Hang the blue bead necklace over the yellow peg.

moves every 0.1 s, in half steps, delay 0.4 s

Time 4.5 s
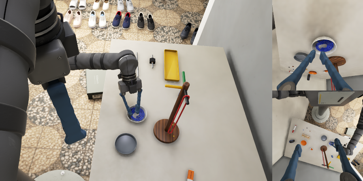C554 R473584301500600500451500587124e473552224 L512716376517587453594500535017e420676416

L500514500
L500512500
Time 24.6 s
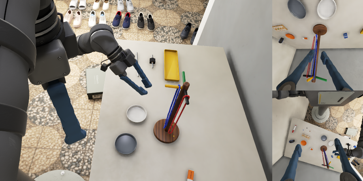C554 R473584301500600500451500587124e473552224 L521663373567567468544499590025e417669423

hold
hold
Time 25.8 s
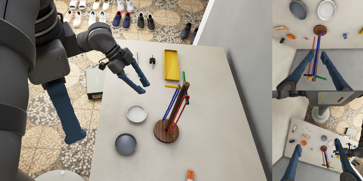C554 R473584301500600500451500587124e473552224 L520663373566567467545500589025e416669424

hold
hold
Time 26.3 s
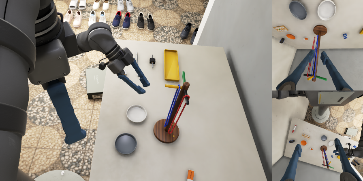C554 R473584301500600500451500587124e473552224 L520663373566567467545500589025e416669424

done
